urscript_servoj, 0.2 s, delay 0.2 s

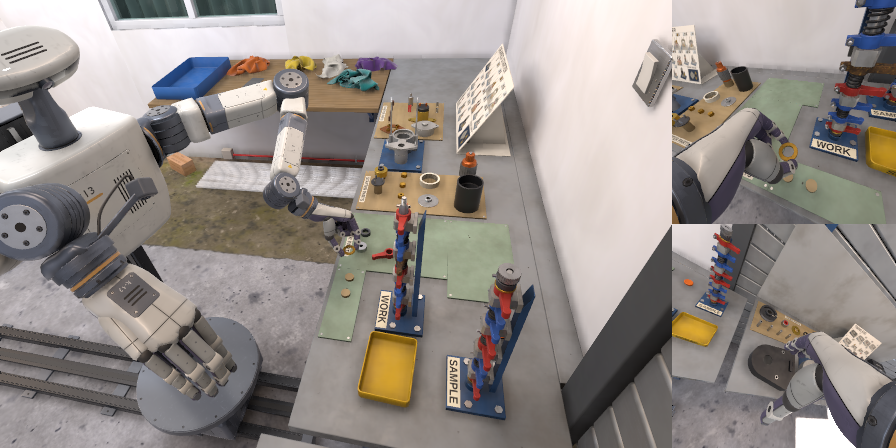R joints 121 47 -96 98 85 -81 51, 589 -211 404, 0 0 -100, 100 0 0, 96, tips 15 -12 123, 21 106 124, 4 106 125, -13 107 122, -28 104 102. L joints 94 58 -115 125 29 -78 147, 550 261 125, 43 -25 -86, -57 -82 -5, 15, tips 15 -25 125, 16 -65 125, 7 -45 63, -10 -42 56, -22 -42 51. Torso joints 652. Camera 906 -331 833, -41 62 -67, 87 48 -9
servoj([2.1185, 0.8181, -1.6715, 1.7019, 1.4806, -1.4091, 0.8954]) # right
rq_move(0) # right
set_thumb([0.015, -0.012, 0.123]) # right
set_index([0.021, 0.106, 0.124]) # right
set_middle([0.004, 0.106, 0.125]) # right
set_ring([-0.013, 0.107, 0.122]) # right
set_little([-0.028, 0.104, 0.102]) # right
servoj([1.6363, 1.0152, -2.0115, 2.1786, 0.5001, -1.3631, 2.5656]) # left
rq_move(216) # left
set_thumb([0.015, -0.025, 0.125]) # left
set_index([0.016, -0.065, 0.125]) # left
set_middle([0.007, -0.045, 0.063]) # left
set_ring([-0.010, -0.042, 0.056]) # left
set_little([-0.022, -0.042, 0.051]) # left
set_torso([0.652])

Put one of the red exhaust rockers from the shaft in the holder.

servoj([2.1151, 0.8192, -1.6710, 1.7052, 1.4775, -1.4075, 0.8974]) # right
servoj([1.4032, 0.9847, -2.0096, 2.0926, 0.2878, -1.3170, 2.6677]) # left
rq_move(254) # left
set_thumb([0.016, -0.038, 0.122]) # left
set_index([0.017, -0.054, 0.122]) # left
set_ring([-0.011, -0.042, 0.057]) # left
set_little([-0.021, -0.042, 0.051]) # left
set_torso([0.654])
